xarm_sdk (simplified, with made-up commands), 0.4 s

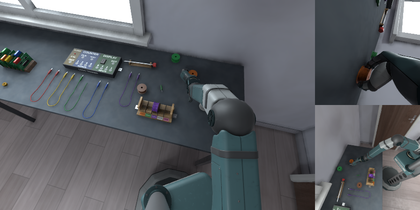R 339 706 19, 73 38 -57, -47 88 0, 42, tips 15 19 124, 21 75 125, 5 76 126. Base. Head 72 63. Camera -40 233 735, 14 43 -89, 95 -32 0
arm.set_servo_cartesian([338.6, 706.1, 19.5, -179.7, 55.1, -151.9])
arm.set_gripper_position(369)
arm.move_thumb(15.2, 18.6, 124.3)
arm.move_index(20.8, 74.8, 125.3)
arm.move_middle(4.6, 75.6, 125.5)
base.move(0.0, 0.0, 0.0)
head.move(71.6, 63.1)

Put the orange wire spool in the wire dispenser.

arm.set_servo_cartesian([338.3, 705.4, 24.6, -179.7, 55.0, -151.9])
arm.set_gripper_position(237)
arm.move_thumb(15.7, 30.3, 122.7)
arm.move_index(20.8, 67.9, 124.1)
arm.move_middle(4.6, 70.9, 124.6)
